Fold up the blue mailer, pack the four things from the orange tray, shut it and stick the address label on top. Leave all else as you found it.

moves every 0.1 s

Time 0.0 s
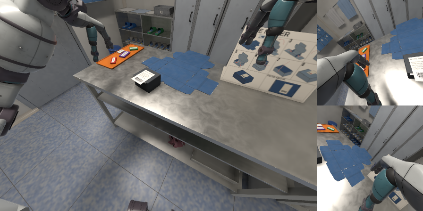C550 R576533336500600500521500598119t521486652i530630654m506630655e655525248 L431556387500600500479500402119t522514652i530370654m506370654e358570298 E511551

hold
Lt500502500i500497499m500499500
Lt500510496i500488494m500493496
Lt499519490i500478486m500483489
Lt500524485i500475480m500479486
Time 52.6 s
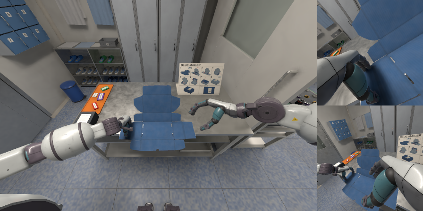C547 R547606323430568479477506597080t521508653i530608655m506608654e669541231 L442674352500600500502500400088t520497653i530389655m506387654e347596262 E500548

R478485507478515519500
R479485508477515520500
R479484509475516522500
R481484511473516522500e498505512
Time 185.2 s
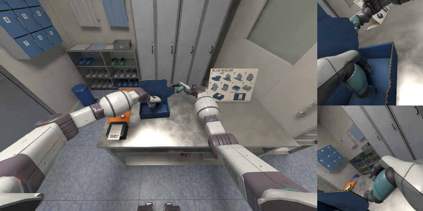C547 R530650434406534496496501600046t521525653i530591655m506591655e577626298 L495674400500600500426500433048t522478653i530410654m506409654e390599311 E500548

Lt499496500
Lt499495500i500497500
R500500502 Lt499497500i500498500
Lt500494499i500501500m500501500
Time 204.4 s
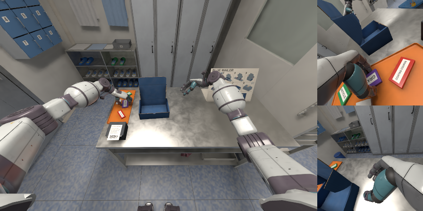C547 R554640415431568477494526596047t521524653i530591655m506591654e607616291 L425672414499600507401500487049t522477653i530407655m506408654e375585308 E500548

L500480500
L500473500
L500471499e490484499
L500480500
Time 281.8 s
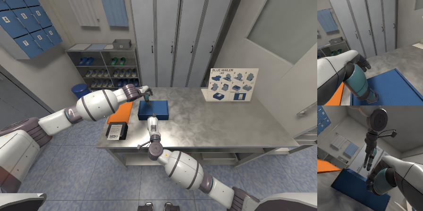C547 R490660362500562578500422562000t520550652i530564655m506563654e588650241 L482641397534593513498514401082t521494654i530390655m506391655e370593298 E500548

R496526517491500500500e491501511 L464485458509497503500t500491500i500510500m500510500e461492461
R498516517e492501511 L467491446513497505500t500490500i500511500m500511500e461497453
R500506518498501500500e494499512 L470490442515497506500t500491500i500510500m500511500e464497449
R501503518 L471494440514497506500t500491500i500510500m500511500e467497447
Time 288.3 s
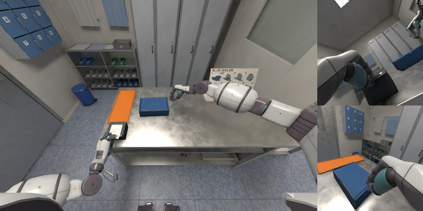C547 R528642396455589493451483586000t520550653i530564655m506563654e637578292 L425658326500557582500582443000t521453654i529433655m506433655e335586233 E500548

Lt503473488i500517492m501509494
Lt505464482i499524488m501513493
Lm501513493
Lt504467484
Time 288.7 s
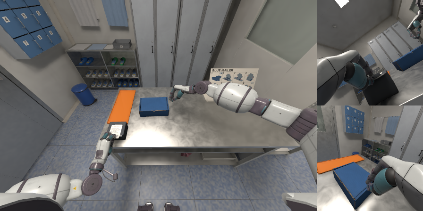C547 R528642396455589493451483586000t520550653i530564655m506563654e637578292 L425658326500557582500582443000t522449652i531434654m506433654e335586233 E500548

L501501499i498524488m501514493
L501500499
hold
hold
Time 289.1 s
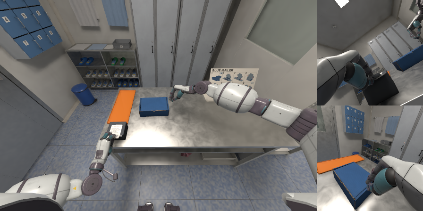C547 R528642396455589493451483586000t520550653i530564655m506563654e637578292 L425658326500557582500582443000t522449652i530434654m507434654e335586233 E500548

hold
L501500499
hold
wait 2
Rt501503499
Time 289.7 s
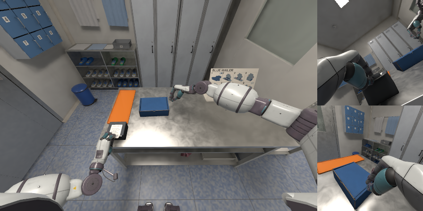C547 R528642396455589493451483586000t520550653i530564655m506563654e637578292 L425658326499557582500582443000t521449652i530434654m507434654e335586233 E500548

hold
L500499498
L500496498
L501493499
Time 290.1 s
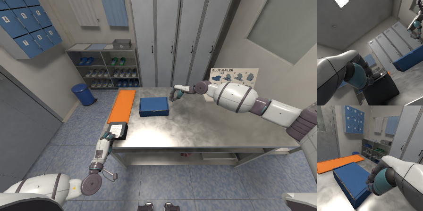C547 R528642396455589493451483586000t520550653i530564655m506563654e637578292 L425656326500557582500582443000t522448652i530434654m507434654e335586233 E500548

L501491499
L500487501
L499482503
L500475505
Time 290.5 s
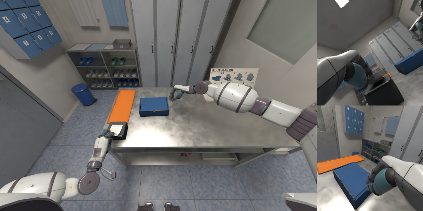C547 R528642396455589493451483586000t520550653i530564655m506563654e637578292 L425650327500557582500582443000t522448652i530434654m507434654e333582233 E500548

L501469507
L500466509
L500465509
L499472507
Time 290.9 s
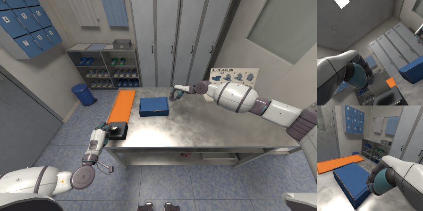C547 R528642396455589493451483586000t520550653i530564655m506563654e637578292 L425636330499558582500582442000t522448652i530434654m507434654e330574233 E500548

L500487504
hold
hold
Lt505469485
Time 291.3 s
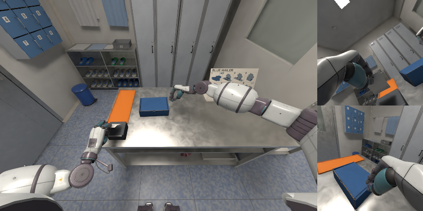C547 R528642396455589493451483586000t520550653i530564655m506563654e637578292 L425634331500557582500582443000t522448652i530434654m507434654e330572233 E500548

R498500503501498498500 L509500509
R493501507502495496500 L524500525500499500500e512531517
R488502512503492494500 L536501538e520546527
R487503514503491493500 L540501543
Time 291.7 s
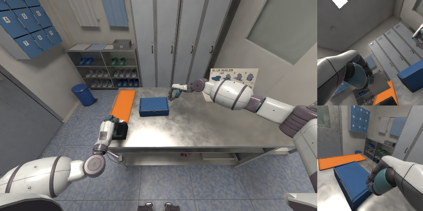C547 R525642399462592492443483580000t520550653i530564655m506563654e633578296 L437634342499557582501582443000t522448652i530434654m507434654e335584240 E500548

R488502514503491492500t501502499 L540500543
R488500513504491492500 L540499541500499500500
R487500512504491493500 L540500540e534540535
R488502511504492493500 L540500540e536535536
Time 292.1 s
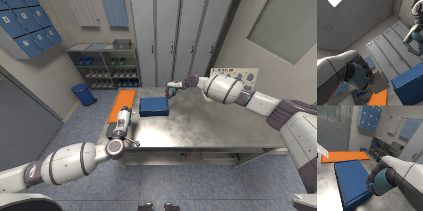C547 R520643404473596492431487571000t520550652i530564655m506563654e625578305 L454634360498557582501582443000t522448652i530434654m507434654e348603253 E500548

R488501513504492493500 L540500542500500500500e537531536
R488501513503491493500 L540501542e539528536
R488502512503491492500 L540501541500500499500e540525536
R488502512504491492500 L540501540500499499500e541522536
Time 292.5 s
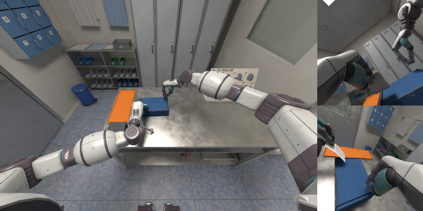C547 R516644410485599494421492561000t520550652i530564655m506563654e617577312 L472634377497557582502582443000t522448652i530434654m507434654e365616268 E500548

R487501512504492493500 L540500541e543518535
R487501512504492493500t501503500 L540500541e543514534
R488502512504491493500 L535505535e538511528
R488503512503491492500 L526515525
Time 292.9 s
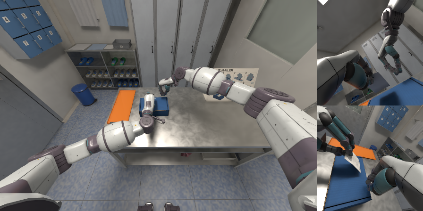C547 R511645415496600498413497550000t520550653i530564655m506563654e607575318 L488636393496557582502582443000t522448652i530434654m507434654e383622282 E500548

R490501509503493494500 L514515515500500500500
R494499504 L505509506
hold
hold
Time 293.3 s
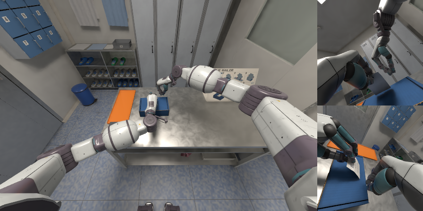C547 R510645417500600500411500546000t520550653i530564655m506563654e603574322 L490639396496557582502582443000t522448652i530434654m507434654e389625284 E500548

L500500499
Rt501502499
hold
hold
L499500500
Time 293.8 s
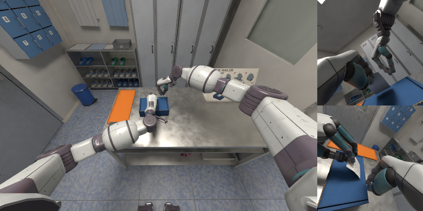C547 R510645417500600500411500546000t520550653i530564655m506563654e603574321 L490639396496557582502582443000t522448652i530434654m507434654e388624284 E500548

hold
hold
hold
L502501504
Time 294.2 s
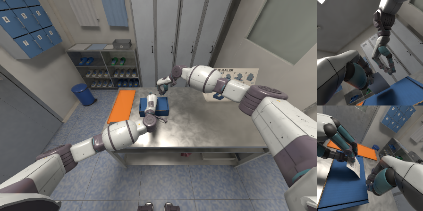C547 R510645417500600500411500546000t520550653i530564655m506563654e603574322 L490639396496557582502582443000t522448652i530434654m507434654e388624284 E500548

L504503506
L503506505
R498501499 L501510501
R487503496 L500514495
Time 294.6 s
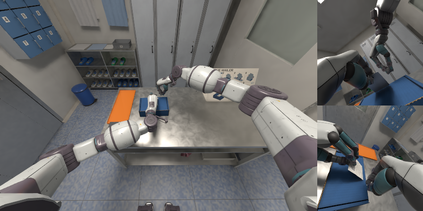C547 R509646417500600500411500546000t520550653i530564655m506563654e603574321 L491642397496557582502582443000t522448652i530434654m507434654e390625284 E500548

R474506492 L501516489e499504494
R467507490 L500516488e499504494
R468507490 L499515491e500504494
R471508491 L500515493t506469485m499514492
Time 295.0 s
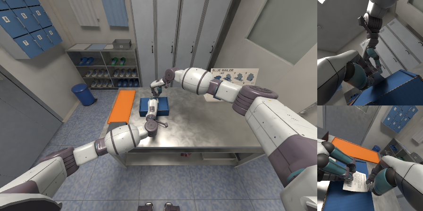C547 R496648413500600500411500546000t520550653i530564655m506563654e597576324 L491649393497557582502582443000t522448652i530434654m507434654e390627281 E500548

R475511492 L501513495
R485514495e490504502 L501508497
R494515498 Lt506472487i499522489m503509496
R500513500 Lt504480491i499519491m503504498
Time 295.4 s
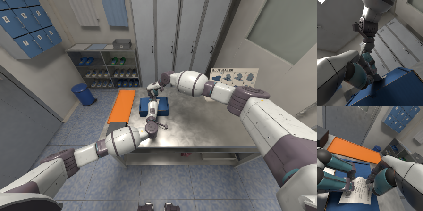C547 R490654412500600500411500546000t520550653i530564655m506563654e593578325 L491651392496557582502582443000t522446651i530434654m505440651e391628280 E500548

R501512499 Lt504482493i499518492m501500501
Lt503481492i499520491m500502499
Rt502516495i499490496m500496499 Lt503477490i499524489m500503498
Rt505529488i499481491m500492496 Lt503474488i496525488m501504498
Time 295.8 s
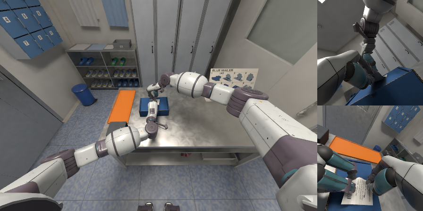C547 R490655412500600500411500546000t519551652i529563654m506563654e592579325 L491652392496557582503582443000t524446652i534434655m506441651e391629280 E500548

Rt507536483i498475488m501488494 Lt502472486i494525487
R501504501i500476488m501490495 Lt502479490i496520491m500502499
Rt508534483 Lt501493497i500507497m500501499
Ri499477488 Lt501501500i504501500m499500500
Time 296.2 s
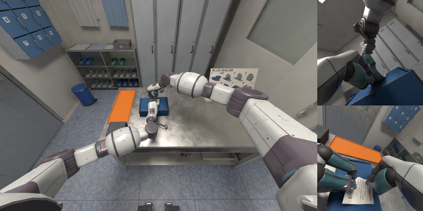C547 R490656412500600500411500546000t520553652i530562654m506561653e592579325 L491652392497557582503582443000t524446651i531432655m506442651e391629280 E500548

Rt506531485i498479489 Li504501500m500499500
Lt500502500i502500499m500498500
Rm500491495 Li500500499m500497500
Lt499504500i500498499m500495500
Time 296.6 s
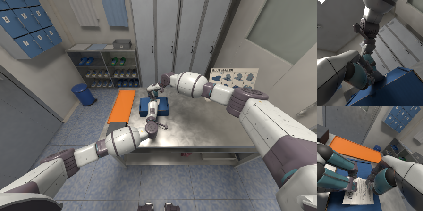C547 R490656412500600500411500546000t519553652i531562654m505561653e592579325 L491652392496557582503582443000t525447651i534430655m506440651e391629280 E500548

Rt506530486i498480490 Lt498510501i500494500m500487502
Rt506527488i498482491m502494497 Lt497517502i498490500m500481503
Rt505525489i498483492m502495497 Lt496520502m500480503
Rt505526488i498482491 Lt496521502i497496500m500490502
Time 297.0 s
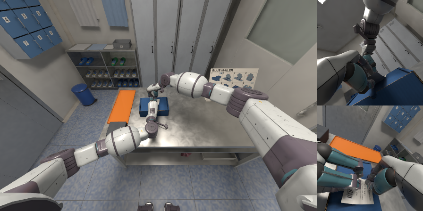C547 R490656412500600500411500546000t520554651i534560654m506561653e592579325 L492651392497557582502582443022t522463653i532421654m506419654e391628280 E500548

Rt505529486i496481490m501492495 Lt497514502i498499500m500499501
Rt506531484i495481490m501490495 Lt500500501
Ri496480489 Lt500497501i499500500
Rt507531484i498479489
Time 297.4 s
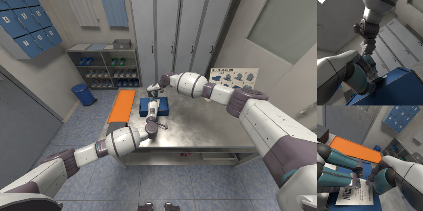C547 R490656412499600500411500546000t519555651i531561654m506562653e592579325 L491652392496557582502582443025t521466654i530421654m506420654e391629280 E500548

Lt500497500
hold
hold
Ri499478489
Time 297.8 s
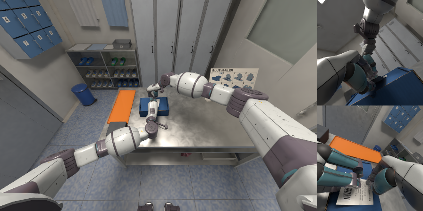C547 R490656412500600500411500546000t518555651i530562654m506562653e592579325 L491651392496557582502582443023t521464654i530421654m506420654e391628280 E500548

hold
L500500499
Ri499479489m501490495 L501501491
Rt506524488i500483492m500493496 L501501482
Rt505517491i500488494m500496497 L501501476e494503490
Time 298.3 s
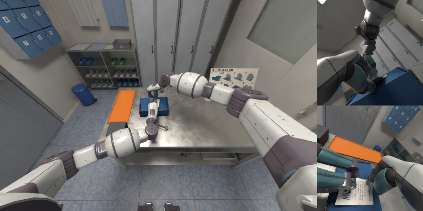C547 R490656412499600500411500546000t517554651i527562654m505562653e592579325 L492651388497557582502582443022t521464654i530421654m506420654e390629278 E500548

Rt505511495i504492497m500498499 L501501474e494503490
Rt505504498i506497499m500501501 L502502470e494504486
Rt502496500i501503501m499503502 L503505466499500500500e495506483
Rt501495501i500504502m499504502 L504517471496500500500e499507486
